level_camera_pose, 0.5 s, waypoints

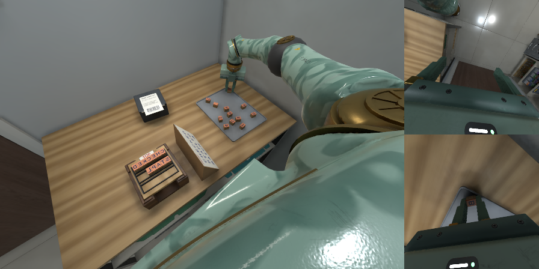R 142 534 644, 0 100 0, 98 0 -20, 21. L -520 211 -171, 0 100 0, -76 0 -65, 110. Base. Head -40 56. Camera 559, 0 83 56, 100 0 0
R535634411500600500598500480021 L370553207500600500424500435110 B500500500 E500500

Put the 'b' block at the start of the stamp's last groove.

R534624408500600500598500479000
